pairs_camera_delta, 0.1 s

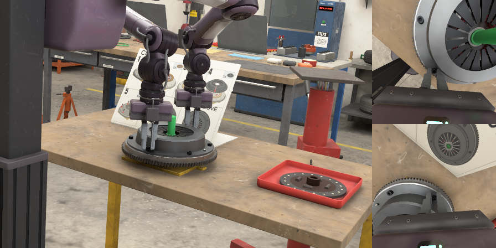R 14 15 1677, -9 97 24, 98 4 19, 13. L -104 56 1473, -9 97 24, 98 5 19, 12. Base. Camera 1296, 9 -97 -24

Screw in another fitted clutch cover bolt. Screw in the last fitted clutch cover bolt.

R: position x=+2 y=+0 z=+0 rotation rx=-1.1 ry=+12.0 rz=+3.1 grip=-13 | L: position x=-1 y=+0 z=-1 rotation rx=-1.1 ry=+12.0 rz=+3.1 grip=-12 | base forward=+0 left=+0 turn_left=+0.0
